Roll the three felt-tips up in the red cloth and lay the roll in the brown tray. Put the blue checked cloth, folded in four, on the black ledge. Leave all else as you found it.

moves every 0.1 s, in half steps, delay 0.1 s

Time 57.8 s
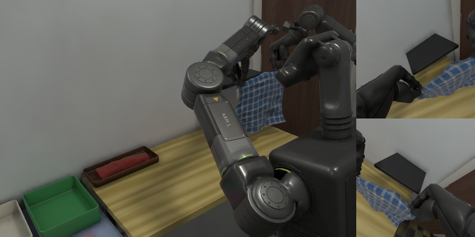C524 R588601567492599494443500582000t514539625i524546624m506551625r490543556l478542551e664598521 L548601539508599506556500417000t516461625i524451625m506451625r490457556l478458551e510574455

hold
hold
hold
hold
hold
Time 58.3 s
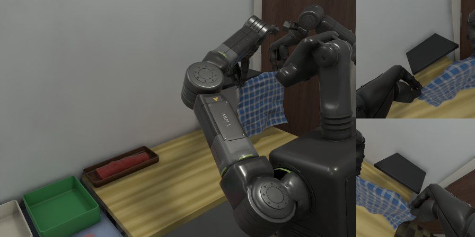C524 R588601567492600494443500582000t514539625i524546624m506551625r490543556l478542551e664598521 L548602539508599506556500417000t516461625i524451625m506451625r490457556l478458551e509574455

hold
hold
hold
hold
hold
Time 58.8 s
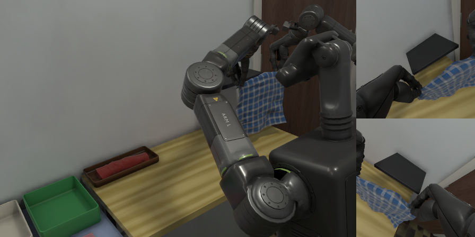C524 R588601567492600494443500582000t514539625i524546624m506551625r490543556l478542551e664598521 L548602539508600506556500417000t516461625i524451625m506451625r490457556l478458551e509574455

hold
hold
hold
hold
hold
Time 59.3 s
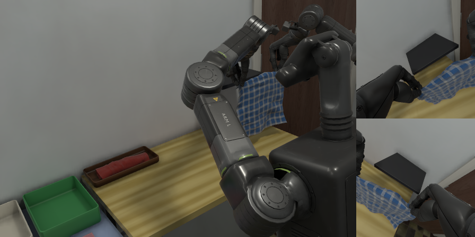C524 R588601567492600494443500582000t514539625i524546624m506551625r490543556l478542551e664598521 L548602539508600506556500417000t516461625i524451625m506451625r490457556l478458551e509574455

hold
hold
hold
hold
hold
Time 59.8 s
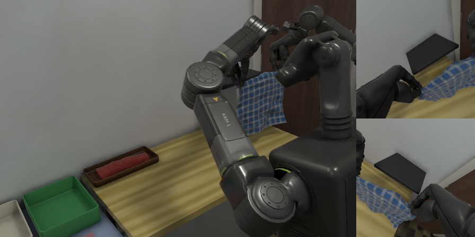C524 R588601567492600494443500582000t514539625i524546624m506551625r490543556l478542551e664598521 L548602539508600506556500417000t516461625i524451625m506451625r490457556l478458551e509574455

hold
hold
hold
hold
R512498477 L512498477e503484492
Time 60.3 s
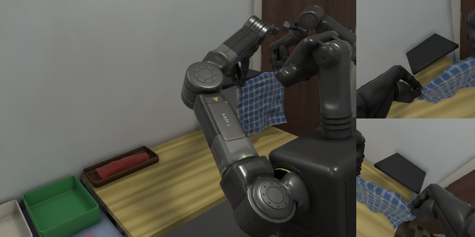C524 R588601567492600494443500582000t514539625i524546624m506551625r490543556l478542551e664598521 L548602539508600506556500417000t516461625i524451625m506451625r490457556l478458551e509574455

R527498458 L527498458e500470481
R536496442 L536496442e498470480
R539496437 L541498438
R539498437500500500500 L539500437e501478484
R538500439 L538500439e510466476
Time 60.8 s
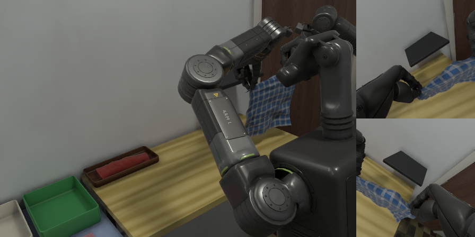C524 R596602555492600495443500582000t514539625i524546624m506551625r490543556l478542551e672600517 L556602527508599506556501417000t516461625i524452625m506451625r490457556l478458551e508568450

R537504441 L537504441e512468477
R535510444 L537510445
R527526458 L527526458
R513542475 L513542475
R500554496 L500556496
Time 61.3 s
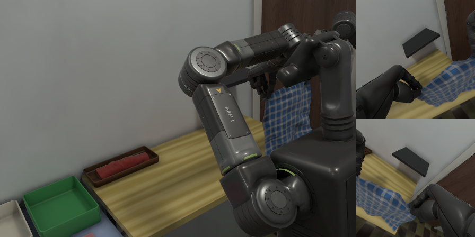C524 R605606541492600495443499582000t514539625i524546624m506551625r490543556l478542551e682606509 L565606514508599506556500417000t516461625i524452625m506451625r490457556l478458551e509562446

R490558512 L490560512
R475560532 L475560532
R466556547 L466556547
R459554554 L459554554
R459554554 L459554554e480566535
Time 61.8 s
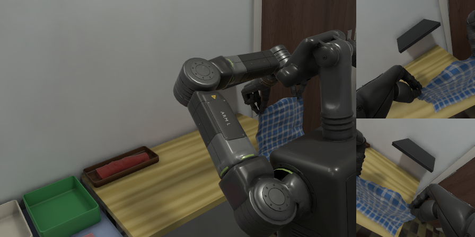C524 R600622549492599494443500582000t514539625i524546624m506551625r490543556l478542551e684610508 L560622522508600505556500417000t516461625i524452625m506451625r490457556l478458551e506570451

R463554552 L461554551
R466552547 L466554547e490558527
R468554544 L468554544e491560525
R472556537503500502500 L472556537e492566524
R490556512508502505500 L488556511507498504500e493560519
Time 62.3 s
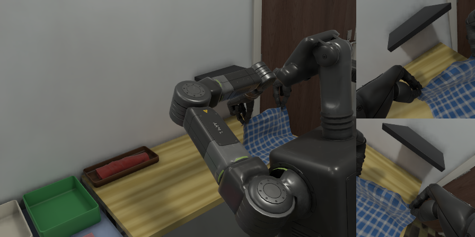C524 R590638563492599494443500582000t514539625i524546624m506551625r490543556l478542551e678610514 L550638536508600505556500417000t516461625i524452625m506451625r490457556l478458551e501586458

R510552485512502507500 L509554482514498508500e492554514
R527544460514502508500 L525546459515498510500e495546511
R531540451514502508500 L531540451514498508500e503542511
R530540453514502508500 L530538453514498508500e507544511
R527540458511502509500 L527540458512498507500e509552513
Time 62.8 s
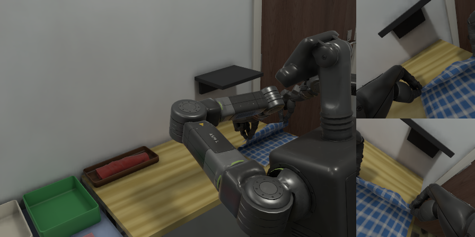C524 R594651557485599505445487583000t514539625i524546624m506551625r490543556l478542551e686615506 L554651530501599516557512419000t516461625i524452625m506451625r490457556l478458551e499600461

R523538463509500508500 L523540463509500508500e513546513
R520530468508500505500 L520530468507500507500e515526510
R511516479 L513516480e513508506
hold
hold
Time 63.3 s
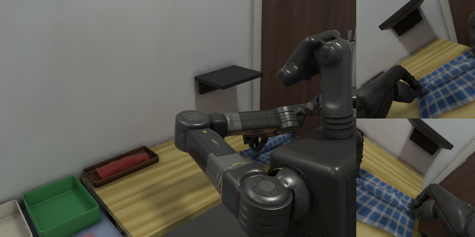C524 R599659550480597512446479582000t513539625i524546624m506551625r490543556l478542551e695615494 L559659523496597523557521420000t516461625i524452625m506451625r490457556l478458551e501608464

hold
hold
hold
hold
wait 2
R508500486 L507502488
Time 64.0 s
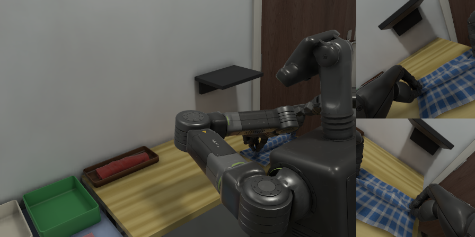C524 R599659550480597512446479582000t513539625i524546624m506551625r490543556l478542551e694615494 L559659523496597522557521420000t516461625i524452625m506451625r490457556l478458551e501608464

R516504475 L515504476
R520506468 L520506468501500498500
R519508469e518506467 L520508468
R516512475 L516512475
R510512480 L512512481e513520506
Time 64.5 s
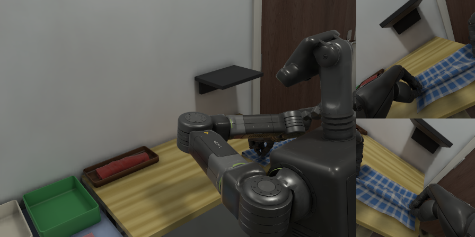C524 R603661544480597512446479582000t513539625i524546624m506551625r490543556l478542551e698616488 L564661517497597523557521420000t516461625i524452625m506451625r490457556l478458551e503610465

R506506487499500502500 L505506489
L501502494
R499498497500500500500
R498498499
hold
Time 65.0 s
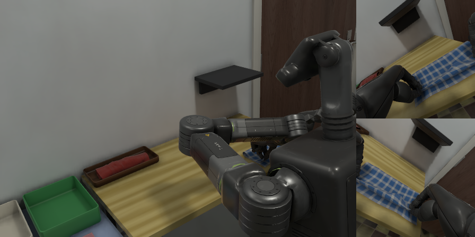C524 R604663542480597511446479582000t513539625i524546624m506551625r490543556l478542551e699616485 L565663515497597523557520420000t516461625i524452625m506451625r490457556l478458551e504613465

hold
R498498499
hold
R498498499
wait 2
R491478511497500498500 L491478511497500498500
R482458524493500493500 L481458523492500495500
R473444535489498491500 L473444535488500493500
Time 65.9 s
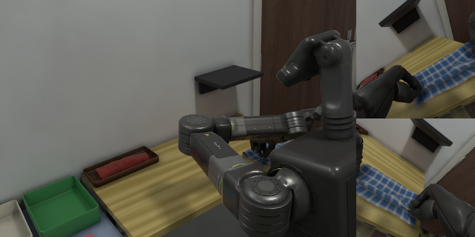C524 R603660544481598510446481582000t513539625i524546624m506551625r490543556l478542551e699616487 L564660517498598521557518420000t516461625i524452625m506451625r490457556l478458551e503612465

R467444541488498490500 L467444541488502490500e480474490
R463446548486498492500 L463448548488502490500e486454489
R460456553488498493500 L460456553491502492500e492456490
R465470549 L465470549e498478496
R474490533 L473490535e500498500
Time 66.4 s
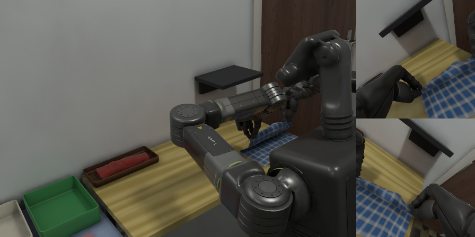C524 R594647557488599498444495582000t514539625i524546624m506551625r490543556l478542551e687614505 L555647529505599510557505418000t516461625i524452625m506451625r490457556l478458551e499603462

R497516505507502504500 L495514504507498504500
R515534476512502507500 L515534476512498507500e506524506
R527542458512502507500 L527544458512500507500e506536509
R527538458510502506500 L527540458510498506500e509528508
R522536464508500505500 L523536463508498505500e512520507
